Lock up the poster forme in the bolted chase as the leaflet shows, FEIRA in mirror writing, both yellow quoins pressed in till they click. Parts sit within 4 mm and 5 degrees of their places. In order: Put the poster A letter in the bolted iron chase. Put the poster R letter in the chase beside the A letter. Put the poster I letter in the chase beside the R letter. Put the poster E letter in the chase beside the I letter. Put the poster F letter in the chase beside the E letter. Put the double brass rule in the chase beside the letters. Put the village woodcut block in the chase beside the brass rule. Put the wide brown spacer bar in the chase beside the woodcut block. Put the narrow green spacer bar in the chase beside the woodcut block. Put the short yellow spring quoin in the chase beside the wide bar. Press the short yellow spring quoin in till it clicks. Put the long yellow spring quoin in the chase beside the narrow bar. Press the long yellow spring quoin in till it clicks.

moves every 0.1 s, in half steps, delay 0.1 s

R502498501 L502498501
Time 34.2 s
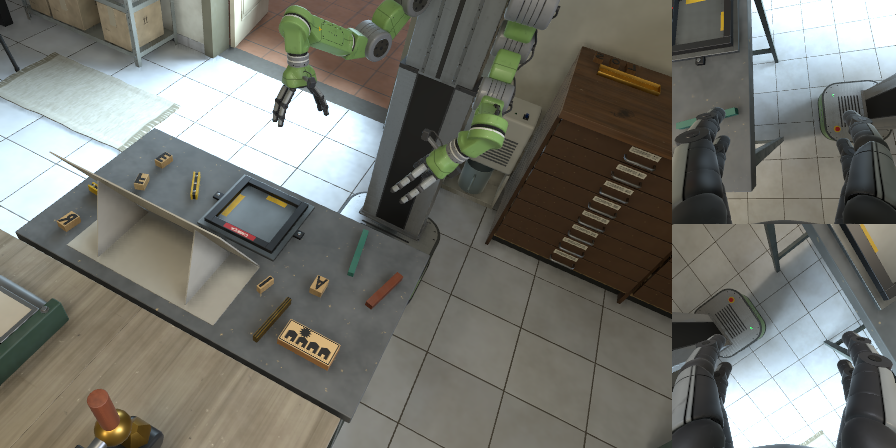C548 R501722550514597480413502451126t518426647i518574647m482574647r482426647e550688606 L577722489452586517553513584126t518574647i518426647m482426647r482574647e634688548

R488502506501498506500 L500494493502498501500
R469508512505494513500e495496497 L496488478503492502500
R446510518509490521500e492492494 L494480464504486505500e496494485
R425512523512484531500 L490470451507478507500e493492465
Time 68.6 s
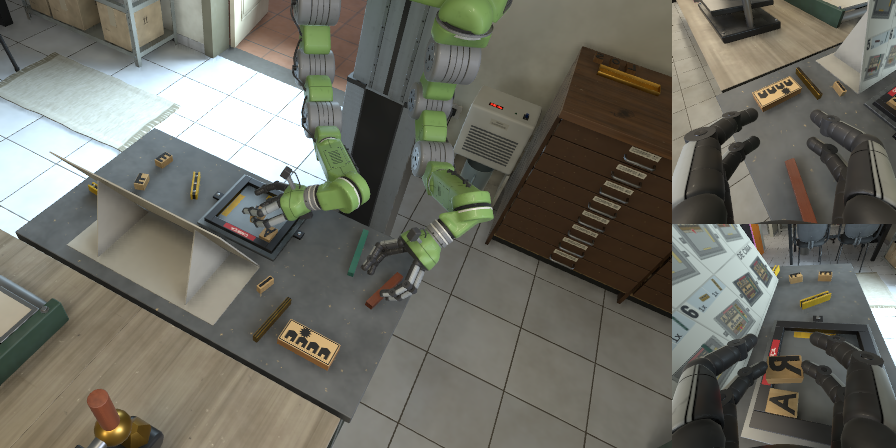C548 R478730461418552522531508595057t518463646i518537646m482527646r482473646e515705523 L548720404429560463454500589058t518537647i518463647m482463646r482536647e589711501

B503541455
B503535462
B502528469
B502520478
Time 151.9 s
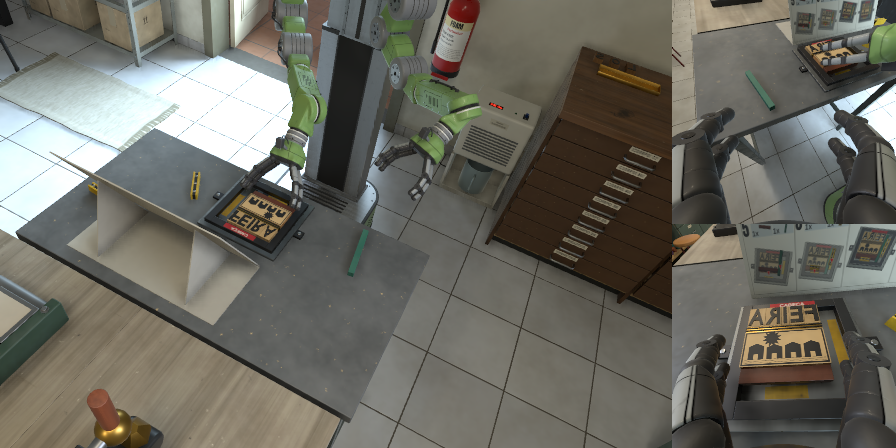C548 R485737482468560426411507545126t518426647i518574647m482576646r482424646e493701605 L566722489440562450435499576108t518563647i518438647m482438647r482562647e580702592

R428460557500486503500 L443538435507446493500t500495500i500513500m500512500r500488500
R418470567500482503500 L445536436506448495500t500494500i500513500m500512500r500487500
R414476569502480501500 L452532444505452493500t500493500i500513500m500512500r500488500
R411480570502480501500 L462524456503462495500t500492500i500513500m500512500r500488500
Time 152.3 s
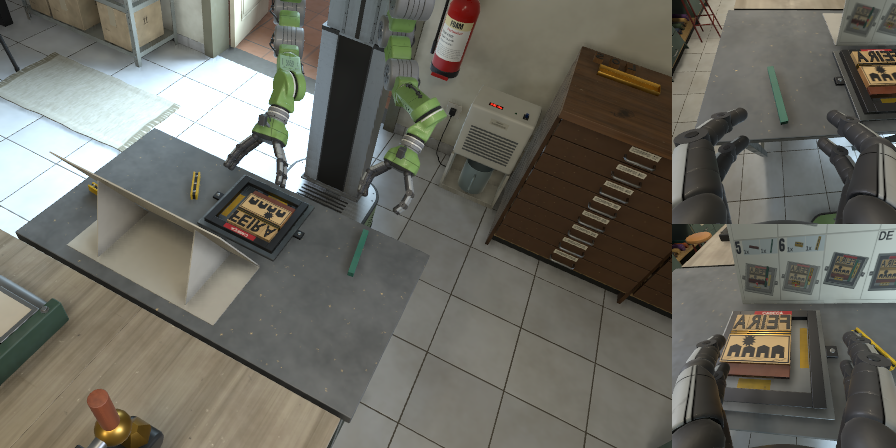C548 R472729493474560424407505536126t518426647i518574647m482576646r482424646e486703617 L556731475464568437413499549085t518555647i518453646m482451647r482548646e574705590

R411482570500482503500 L472516470502472497500t500491500i500512500m500512500r500488500
R412484572500482503500 L486508485t500491500i500512500m500512500r500488500
R412486572500482503500 Lt500491500i500512500m500512500r500488500
R412486572500480503500e476518534 Lt500489500i500510500m500512500r500488500e500528497
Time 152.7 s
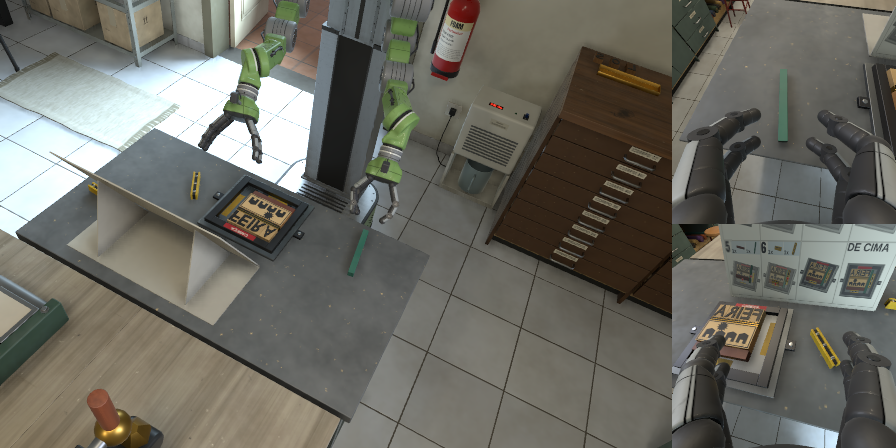C548 R454725507485560421403504522126t518426647i518574647m482576646r482424646e479705630 L551735468479571433405500530060t518544647i518468646m482466647r482534647e571705586

R410486571500480503500e475518524 Lt500488500i500505500m500505500r500495500
R410488571500480503500 Lt500488500i500503500m500505500r500496500
R410488571502482501500 L499500502500498500500t500492500i500501500m500501500r500499500
R415488567502482501500 Lt500492498i500515496m500516496r500484496
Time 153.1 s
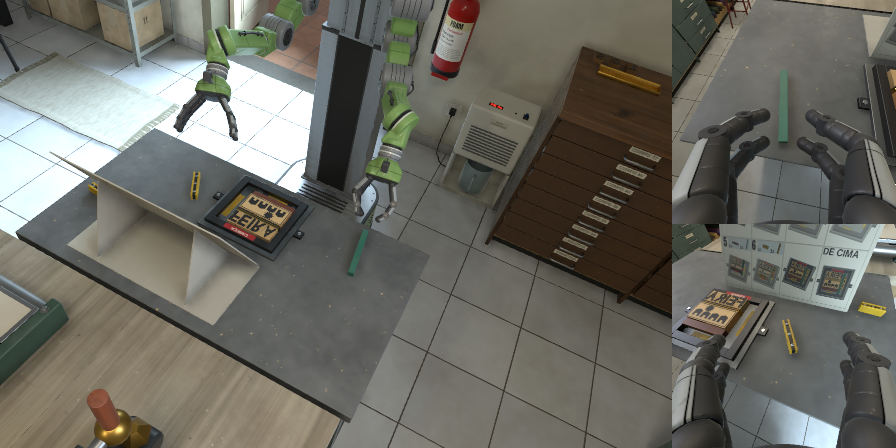C548 R436722522495559420400502508126t518426647i518574647m482576646r482424646e475707637 L551735468479571432405500530036t518529647i518477646m482476647r482524647e571707585

R423488563500484503500 Lt500498500i500501500m500501500r500499500
R440490550500486503500 Lt500495499i500505499m500506499r500495499
R457494536502490501500 Lt500499501i500494502m500494502r500506502
R476496520 Lm500496501
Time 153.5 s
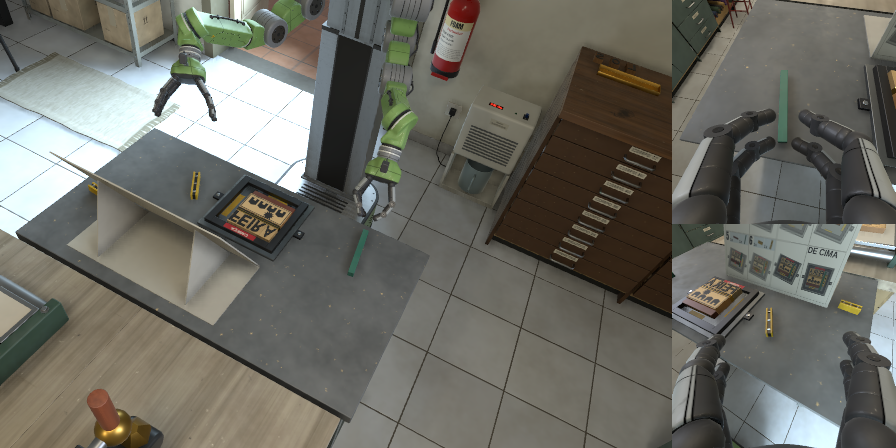C548 R420720535504560420400500496126t518426647i518574647m482576646r482424646e469706639 L550735468479571432404500529024t518523646i518483645m482482646r482518646e571707586

hold
Lr500502500
Li500499500
hold
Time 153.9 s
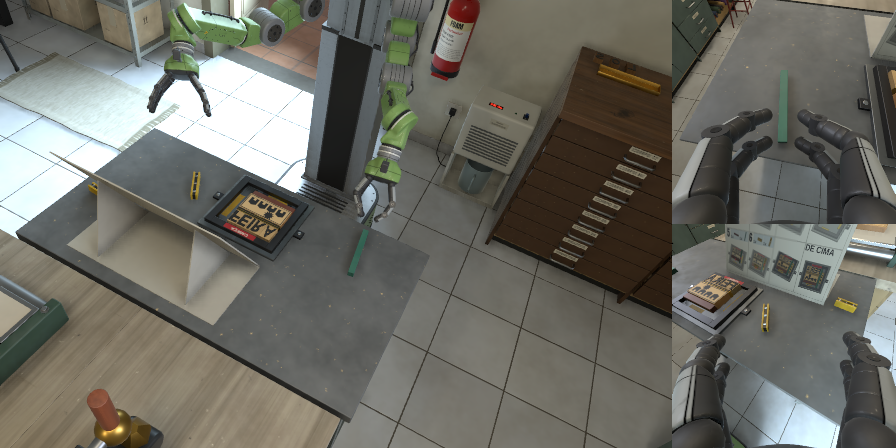C548 R417720537505560420400500494126t518426647i518574647m482576646r482424646e467705638 L550735468479571432404500529027t518522647i518479647m482479647r482521647e571707586

hold
hold
R502498501 L502500501
hold
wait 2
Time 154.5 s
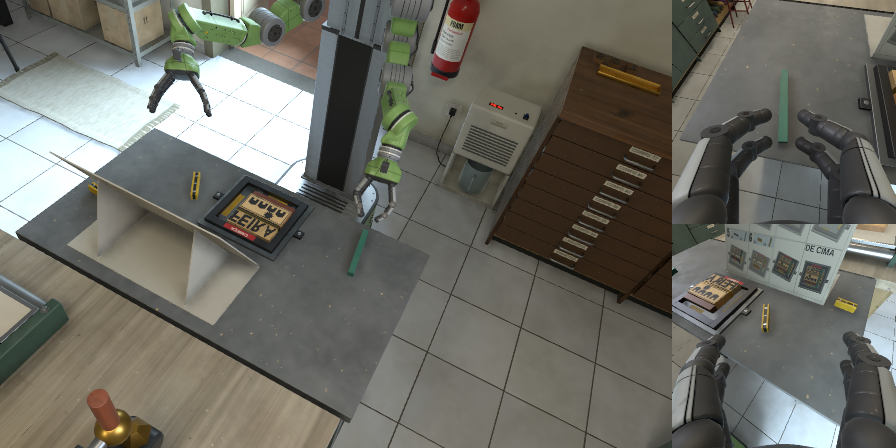C548 R417720537505560420400500494126t518426647i518574647m482576646r482424646e467705638 L551735468479571432404500529028t518522647i518478647m482478647r482522647e571707585

L501514498
L500530493
L499540487
L498540486
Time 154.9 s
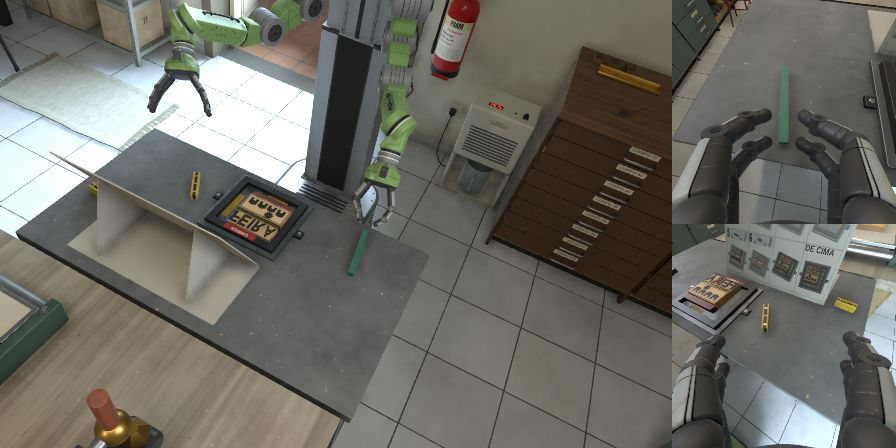C548 R417720537505560420400500494126t518426647i518574647m482576646r482424646e467705638 L550739467479571432404500529028t518522647i518478647m482478647r482522647e571708585

L497536490
L497526493
L500514497
hold
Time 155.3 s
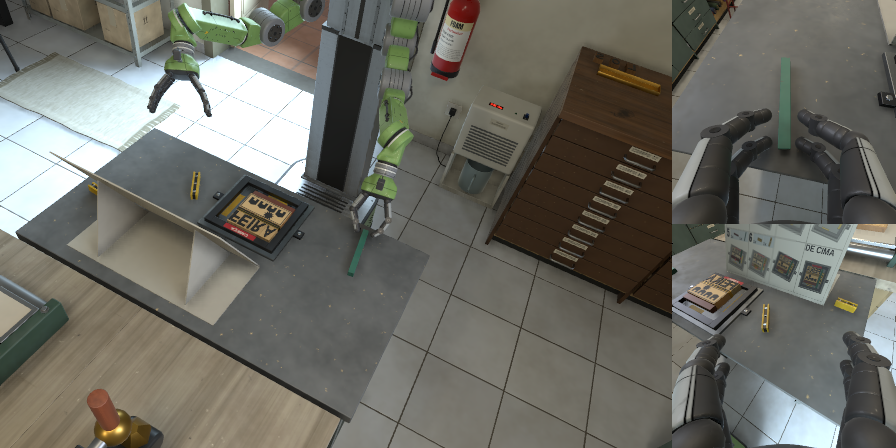C548 R417720537505560420400500494126t518426647i518574647m482576646r482424646e467705638 L550746464479571432404500529028t518522647i518478647m482478647r482522647e570709583

hold
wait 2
Lm500509500r500491500
Lm500520492r500480492
Lm500520492r500480492
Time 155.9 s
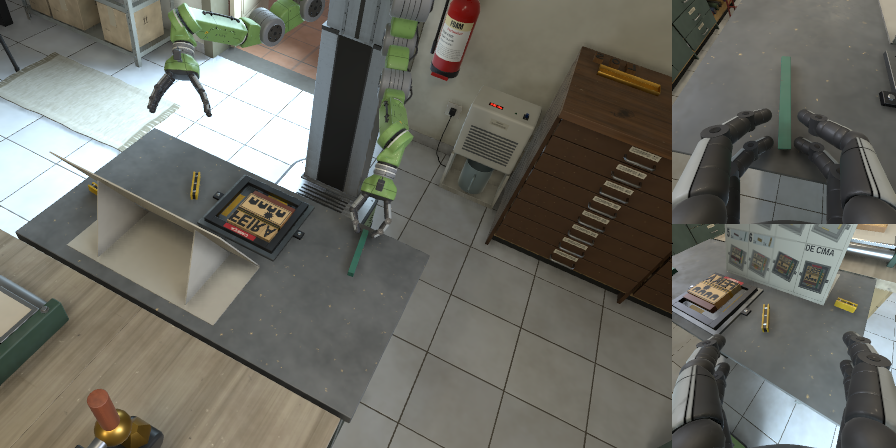C548 R417720537505560420400500494126t518426647i518574647m482576646r482424646e467705638 L550747464479571432404500529028t518522647i518478647m482483647r482518646e570710583

Lm500519491r500481491
Lm500519491r500481491
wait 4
L499486502
L499470502
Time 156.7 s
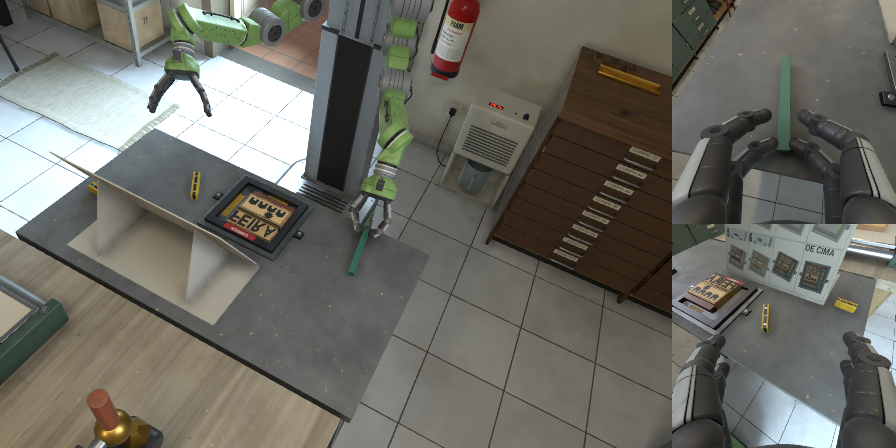C548 R417720537505560420400500494126t518426647i518574647m482576646r482424646e467705638 L550746464479571432404500529028t518522647i518478647m482487645r482513644e570710583

L500458503
L499452504
L484448508
L465452515500502500500
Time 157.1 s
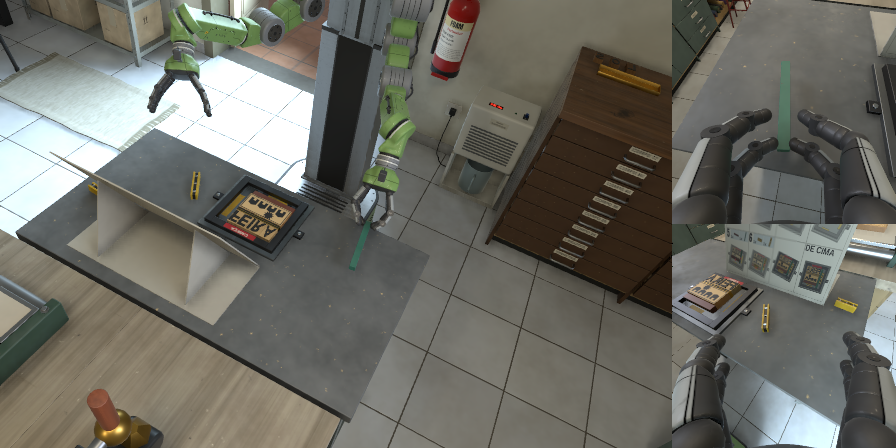C548 R417720537505560420400500494126t518426647i518574647m482576646r482424646e467705638 L549738464479571432404500529028t518522647i518478647m482487645r482513644e570707583

L444464524500504500500
L426474531500506500500
L413482536500506500500
L406488539500506500500
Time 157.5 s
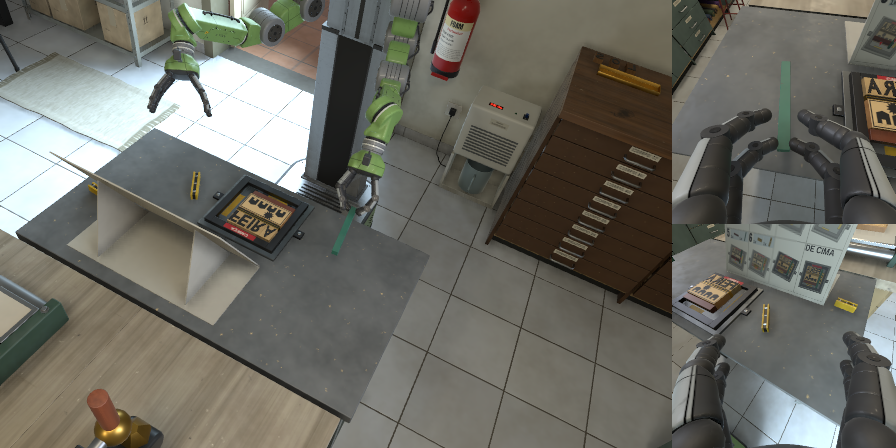C548 R417720537505560420400500494126t518426647i518574647m482576646r482424646e467705638 L536731469478571433405500532028t518522647i518478647m482487645r482513644e567705584

L403492539500506500500
L404498542502506501500
L404498542502508501500
L403498539499508502500
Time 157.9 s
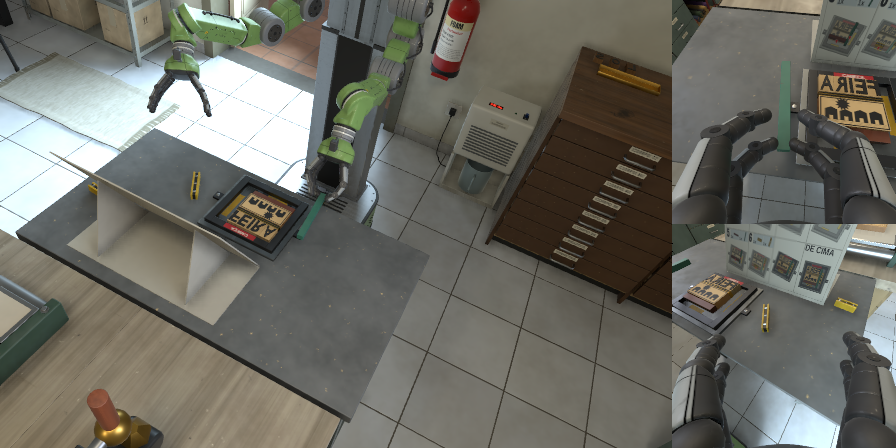C548 R417720537505560420400500494126t518426647i518574647m482576646r482424646e467705638 L515730478475571434407500536028t518522647i518478647m482487645r482513644e563705587

L405498538499506502500
L405500540500506500500
L404498542500508500500
L405500540502508501500
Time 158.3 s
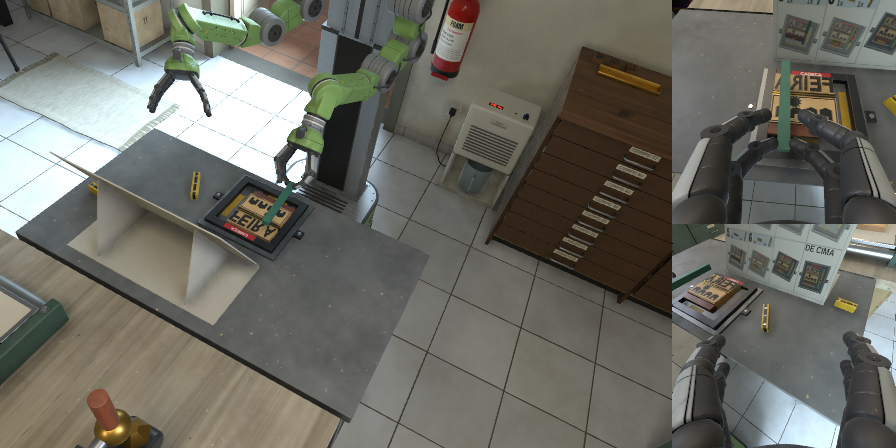C548 R417720537505560420400500494126t518426647i518574647m482576646r482424646e467705638 L495730486472571435408501540028t518522647i518478647m482487645r482513644e557704588

L410498537500506503500
L420498534499506502500
L438498529
L456498520500504500500
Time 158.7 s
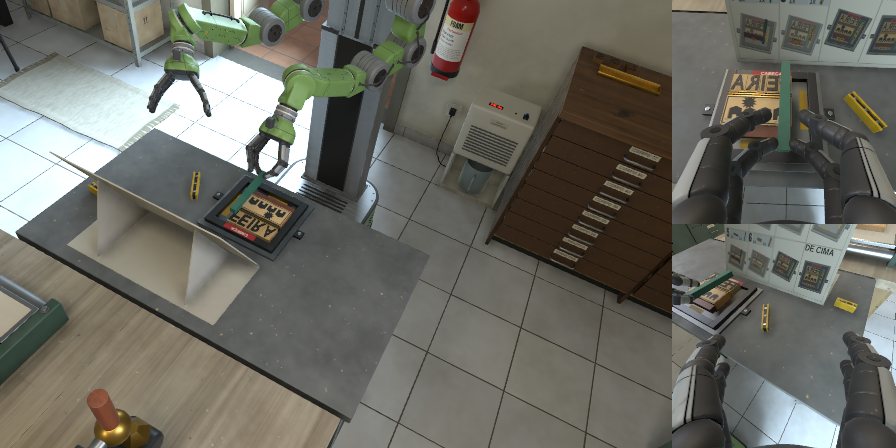C548 R417720537505560420400500494126t518426647i518574647m482576646r482424646e467705638 L476730494469570436410500544028t518522647i518478647m482487645r482513644e550703587

R503498502 L477500511
L495498504
hold
hold
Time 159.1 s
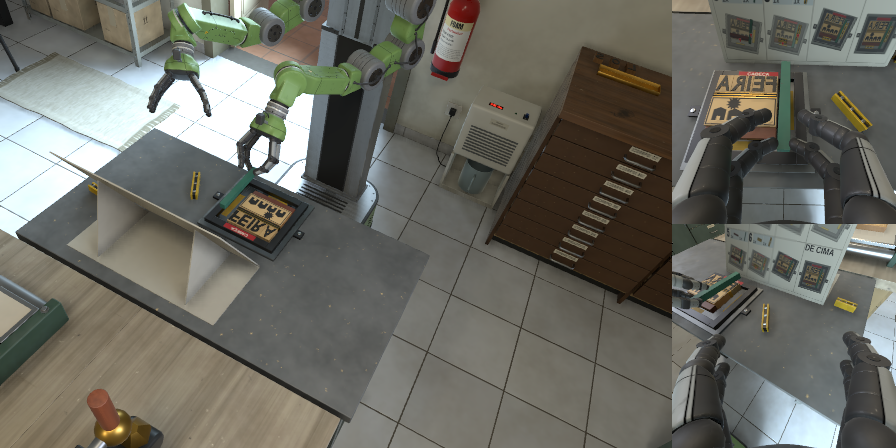C548 R417720537505560420400500494126t518426647i518574647m482576646r482424646e467705638 L471730496469571437411501545028t518522647i518478647m482487645r482513644e547702587

hold
hold
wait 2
L503510500
L503524500499498502500
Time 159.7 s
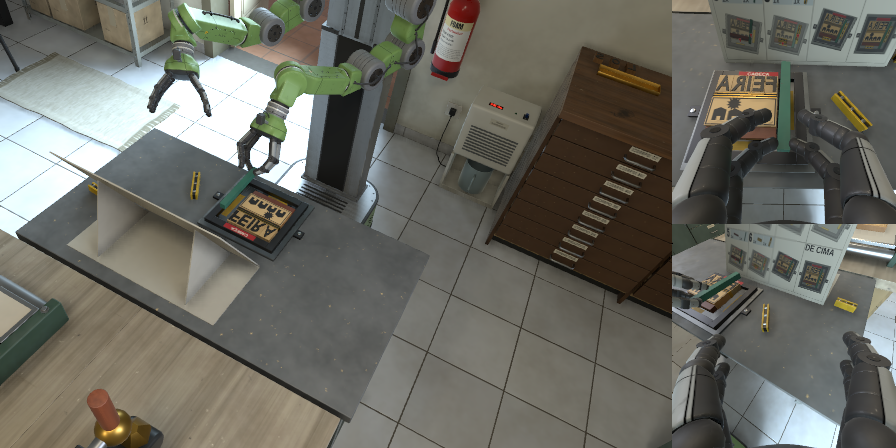C548 R417720537505560420400500494126t518426647i518574647m482576646r482424646e467705638 L472730496468571437411500545028t518522647i518478647m482487645r482513644e547702587

L503534500
L502534501
L503532500503500500500
L505530496
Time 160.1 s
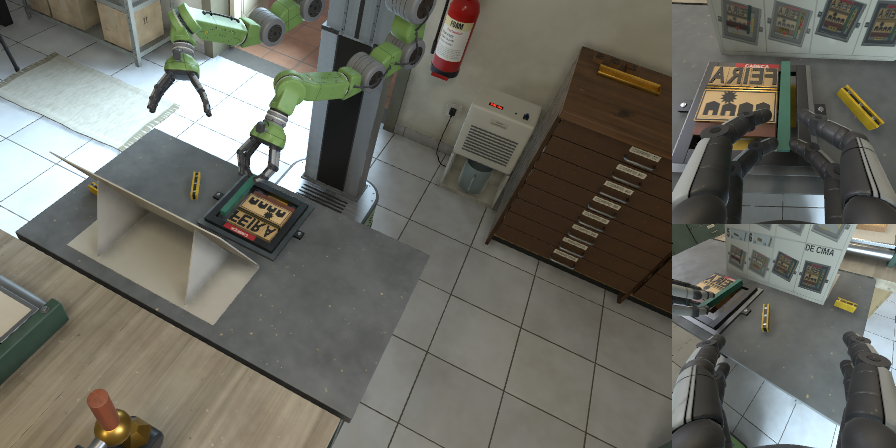C548 R417720537505560420400500494126t518426647i518574647m482576646r482424646e467705638 L472737495469571437410500544028t518522647i518478647m482487645r482513644e547704587

L505518493
L505512493497500500500
L505512496492500504500
L506516502487500508500
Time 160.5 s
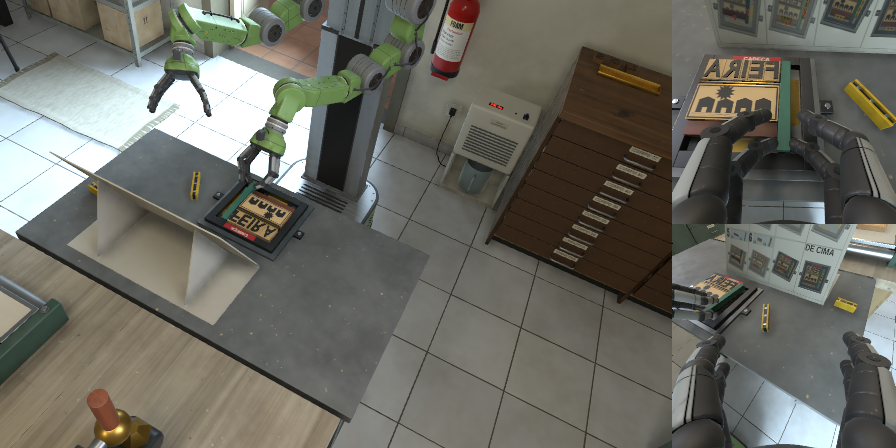C548 R417720537505560420400500494126t518426647i518574647m482576646r482424646e467705638 L472742494469571436410500544028t518522647i518478647m482487644r482513644e547705587

L503512502
hold
hold
hold
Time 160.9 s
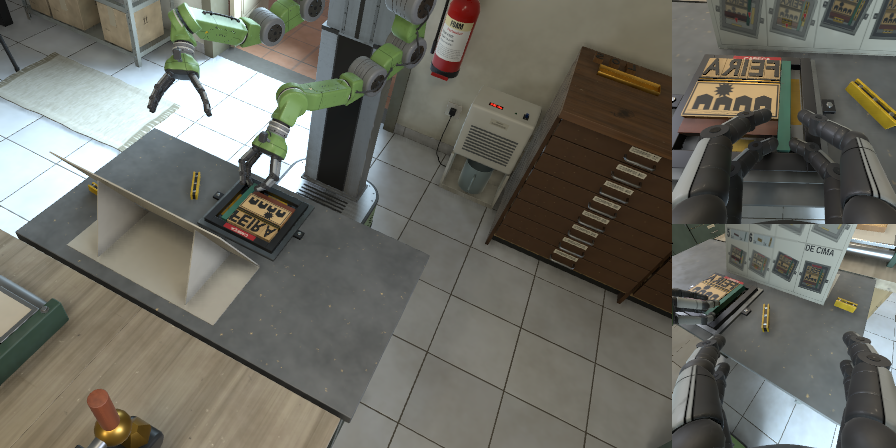C548 R417720537505560420400500494126t518426647i518574647m482576646r482424646e467705638 L472744494467566433410500544028t518522647i518478647m482487644r482513644e549708589

Lm500498499r500502499
Lm500489499r500511499
Lm500490498r500510498
Lm500489500r500510500
Lm500498502r500502502
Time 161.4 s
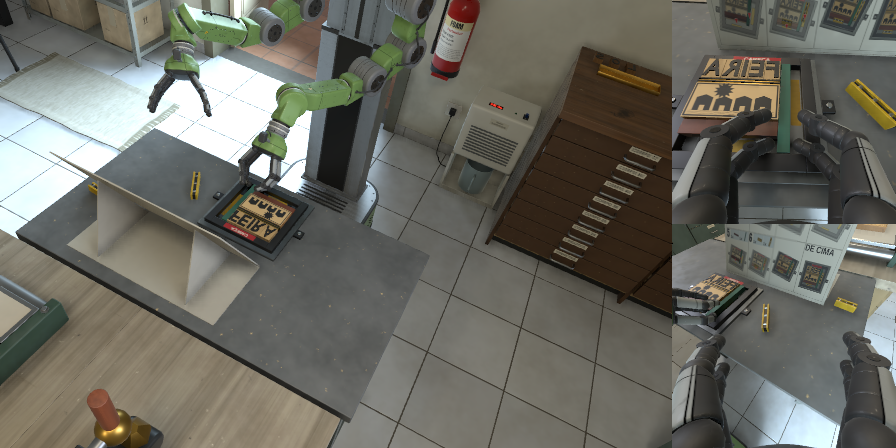C548 R417720537505560420400500494126t518426647i518574647m482576646r482424646e467705638 L472744494467566433410500544028t518522647i518478647m482480643r482521643e549708589

Lm500503503r500495503
Lr500491502
Lm500505501r500491502
Lm500506500r500498501
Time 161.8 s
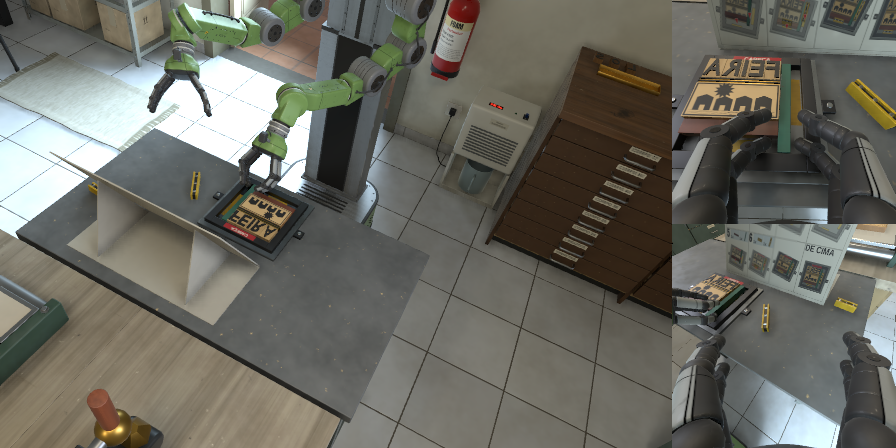C548 R417720537505560420400500494126t518426647i518574647m482576646r482424646e467705638 L472743494467566433410500544028t518522647i518478647m482478646r482519645e549708589

Lm500506500r500503500
Lm500506500r500507499
Lm500503500r500504500
R499500502t500502500i500497500m500495501r500505501 L502496501t500501500i500498500m500492501r500505501
